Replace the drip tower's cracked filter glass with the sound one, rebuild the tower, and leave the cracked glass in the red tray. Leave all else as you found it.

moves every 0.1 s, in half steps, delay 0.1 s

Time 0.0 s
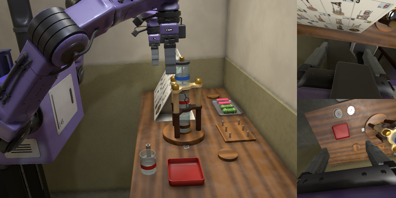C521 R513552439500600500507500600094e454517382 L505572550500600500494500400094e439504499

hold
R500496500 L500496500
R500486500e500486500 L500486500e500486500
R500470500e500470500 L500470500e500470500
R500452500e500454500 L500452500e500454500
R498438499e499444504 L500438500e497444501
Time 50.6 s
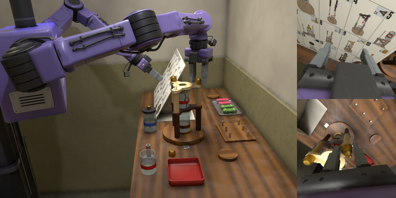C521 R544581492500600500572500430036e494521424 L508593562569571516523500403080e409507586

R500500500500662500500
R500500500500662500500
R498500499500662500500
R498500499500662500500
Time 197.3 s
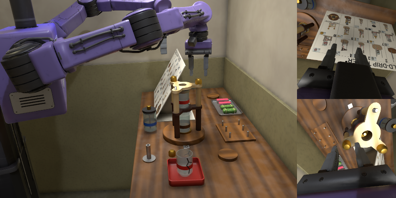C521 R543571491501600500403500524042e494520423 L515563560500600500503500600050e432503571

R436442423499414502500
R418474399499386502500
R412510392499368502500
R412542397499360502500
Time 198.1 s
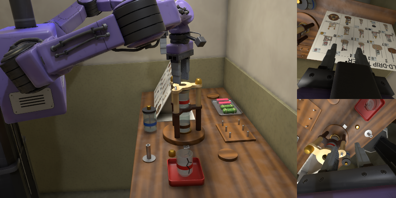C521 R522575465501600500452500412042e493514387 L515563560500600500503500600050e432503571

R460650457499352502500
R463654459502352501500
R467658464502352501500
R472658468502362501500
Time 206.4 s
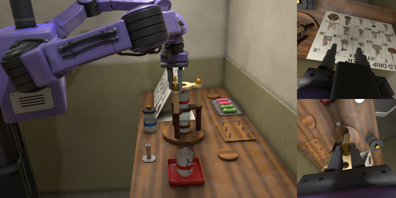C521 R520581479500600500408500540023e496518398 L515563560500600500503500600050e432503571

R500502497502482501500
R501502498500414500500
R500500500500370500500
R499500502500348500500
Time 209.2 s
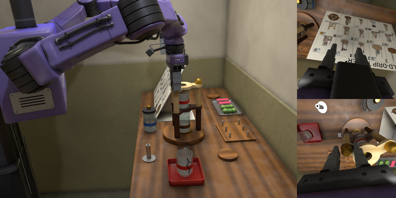C521 R520581479500600500482500598036e494510400 L515563560500600500503500600050e432503571

R500498500500518500500
R500500497500586500500
R500500497500630500500
R500500497500652500492
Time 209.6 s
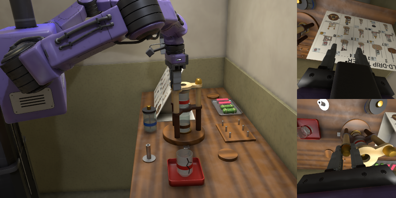C521 R520581479500600500490500599024e494510400 L515563560500600500503500600050e432503571

R501500498500660500500
R501500498500662500500
R501500498500664500500
R501500498500662500500
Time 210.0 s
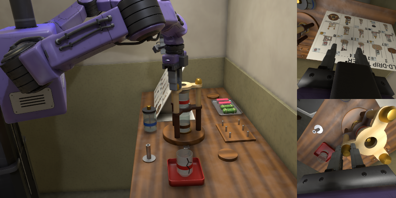C521 R520581479500600500567500574023e494511400 L515563560500600500503500600050e432503571

R501500498500662500500
R501500498500662500500
R501500498500662500500
R501500498502664501500
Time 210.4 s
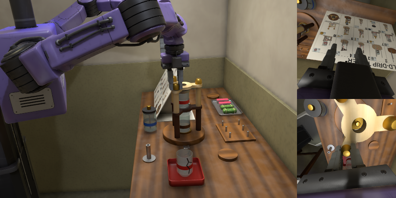C521 R520581479500600500599500486023e494512400 L515563560500600500503500600050e432503571

R501500498502664501500
R501500498502664501500
R501500498502662501500
R501500498502662501500
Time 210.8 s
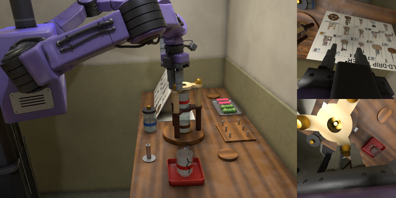C521 R520581479500600500562500421023e495513400 L515563560500600500503500600050e432503571

R501500498502662501500
R501500498502662501500
R501500498502662501500
R501500498500662500500
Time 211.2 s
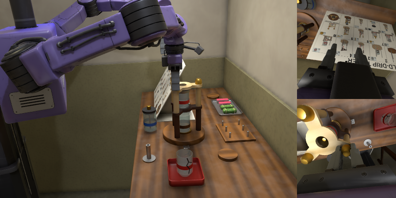C521 R520581479500600500480500402023e495514400 L515563560500600500503500600050e432503571

R501500498500664500500e505518494
R501500498500664500500
R501500498500664500500
R501500498500662500500
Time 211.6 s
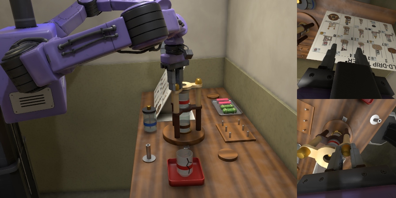C521 R520581479500600500412500452023e496516399 L515563560500600500503500600050e432503571

R501500498500662500500
R501500498500654500500
R501500498500614500500
R500498497500568500500
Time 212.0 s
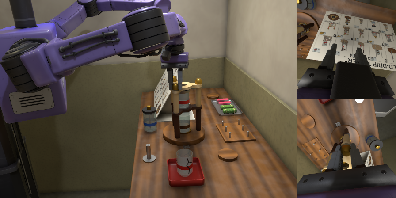C521 R520581479500600500406500533023e496518399 L515563560500600500503500600050e432503572

hold
hold
hold
hold
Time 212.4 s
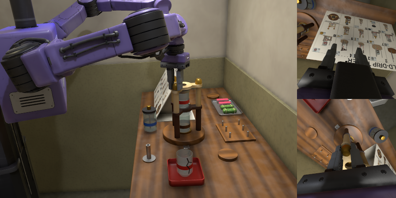C521 R520581479500600500414500552023e497519398 L515563560500600500503500600050e432503572

R500498497500452500513
R500498497500402500500
R500500500500362500500
R499500502500346500500
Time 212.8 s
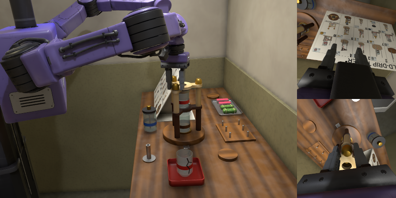C521 R520581478500600500404500527036e496519398 L515563560500600500503500600050e432503572

R499500502500340500500
R500500500501338498500
R500500500501338498500
R500500500501338498500
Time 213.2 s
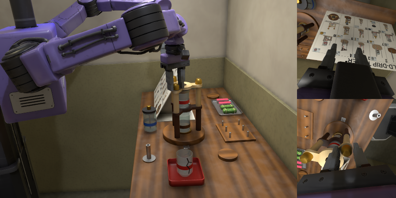C521 R520581479500600500416500445036e496517399 L515563560500600500503500600050e432503571

R500500500500338500500
R500498500500338500500
R500498500500338500500
R500500500500338500500
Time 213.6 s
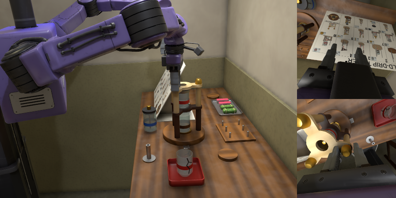C521 R520581479500600500487500401036e495515399 L515563560500600500503500600050e432503571

R500500500500338500500
R500500500501338498500
R500500500501338498500
R498500499500338500500
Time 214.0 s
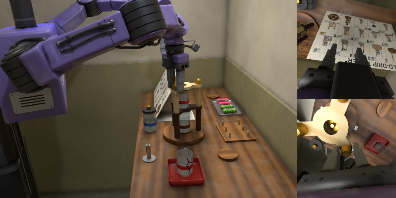C521 R520581479500600500567500426036e495513400 L515563560500600500503500600050e432503572

R500500500500336500500
R500500500500336500500
R500500500500338500500
R500500500500338500500
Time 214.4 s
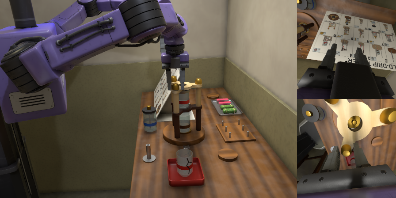C521 R520581479500600500599500515036e494512400 L515563560500600500503500600050e432503572

R498498499500338500500
R500498500500338500500
R500498500500338500500
R500500500500338500500
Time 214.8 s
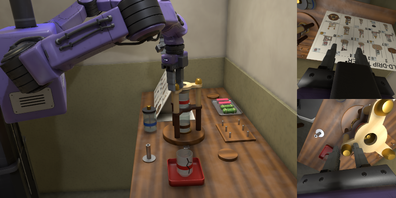C521 R520581479500600500562500579036e494511400 L515563560500600500503500600050e432503572

R500500500500338500500
R500500500500346500500
R500500500500386500500
R498500499500440500481
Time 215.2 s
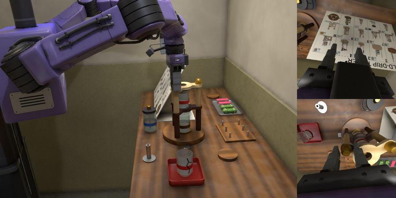C521 R520581479500600500482500598036e494510401 L515563560500600500503500600050e432503572

R498500499500518500500
R498500499500584500500
R501500498500630500500
R501500498500652500500
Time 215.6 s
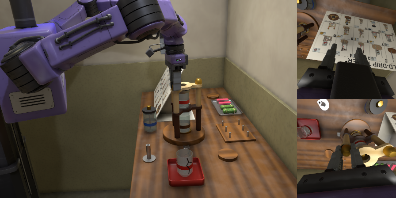C521 R520581479500600500490500599024e494510400 L515563560500600500503500600050e432503572

R501500498500660500492
R501500498500662500500
R501500498500662500500
R501500498500662500500
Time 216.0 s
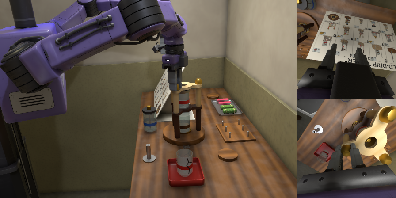C521 R520581479500600500567500574023e494511400 L515563560500600500503500600050e432503572

R501500498500662500500
R501500498500662500500
R501500498500662500500
R500500497500662500500
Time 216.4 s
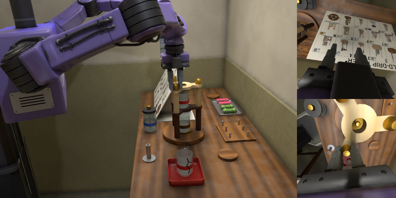C521 R520581479500600500599500486023e494512400 L515563560500600500503500600050e432503572

R500500497500664500500
R500500497500664500500
R500500497500664500500
R500500497500662500500
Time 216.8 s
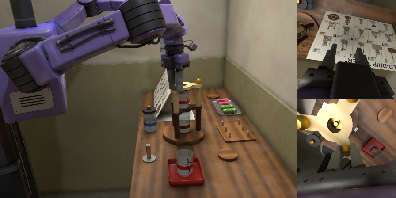C521 R520581479500600500562500421023e495513400 L515563560500600500503500600050e432503572

R500500497500662500500
R500500497500662500500
R500500497500662500500
R500500497500662500500
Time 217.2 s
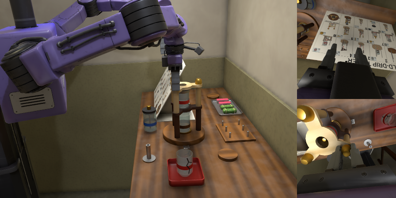C521 R520582479500600500480500402023e495514399 L515563560500600500503500600050e432503572

R500500497500662500500
R500500497500662500500e505520496
R501500498500664500500
R501500498500664500500
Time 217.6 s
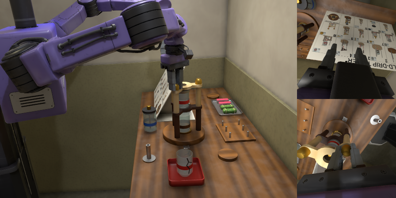C521 R520582479500600500413500451023e496516399 L515563560500600500503500600050e432503572

R501500498500662500500
R501500498500654500500
R501500498500614500500
R501500498500568500500
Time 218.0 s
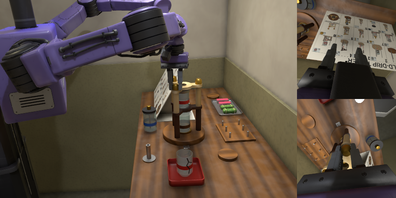C521 R520582479500600500406500533023e496519398 L515563560500600500503500600050e432503571

hold
hold
hold
hold
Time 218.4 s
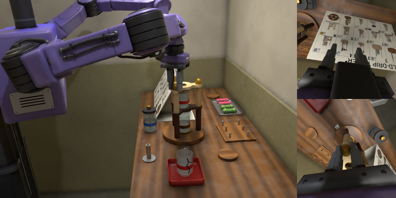C521 R520582479500600500414500552023e496519398 L515563560500600500503500600050e432503571

R501500498500450500513
R501500498500402500500
R500500500500360500500
R497498500500344500500
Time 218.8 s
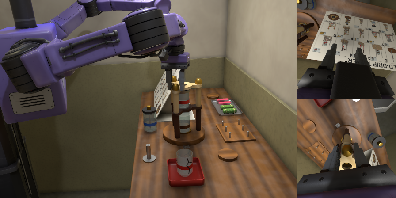C521 R520582478500600500404500526036e496519398 L515563560500600500503500600050e432503571

R497500500500338500500
R500500500500336500500
R500500500500334500500
R500500500500334500500
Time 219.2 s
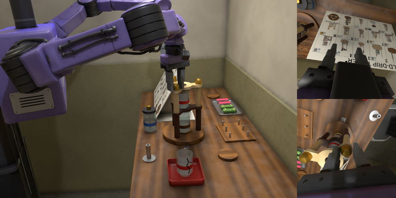C521 R520582479500600500417500444036e496517399 L515563560500600500503500600050e432503571

R500500500500334500500
R500498500500336500500
R500498500500336500500
R500500500500336500500
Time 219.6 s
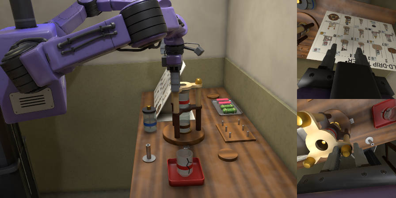C521 R520582479500600500491500400036e495515399 L515563560500600500503500600050e432503571

R500500500503334500500
R500500500502334501500
R498500499500334500500
R500498500500336500500
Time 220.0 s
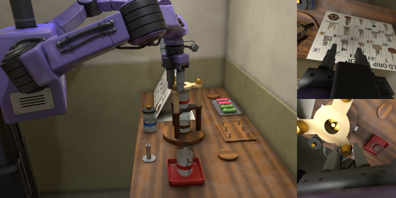C521 R520582479500600500571500430036e495513400 L515563560500600500503500600050e432503571

R500498500501336498500
R500500500500336500500
R500500500500334500500
R500500500500334500500
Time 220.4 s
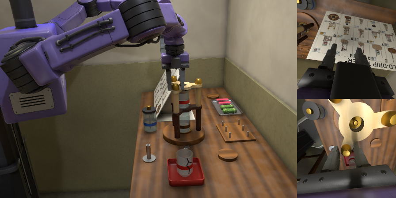C521 R520582479500600500600500510036e494512400 L515563560500600500503500600050e432503571

R500500500500334500500
R500500500500342500500
R498500499500384500500
R500500500500440500481
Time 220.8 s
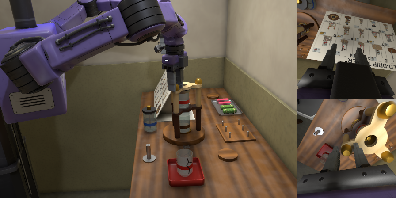C521 R520582479500600500557500582036e494511400 L515563560500600500503500600050e432503571

R500500500500518500500
R500500500500584500500
R498500499500628500500
R498500499500650500500
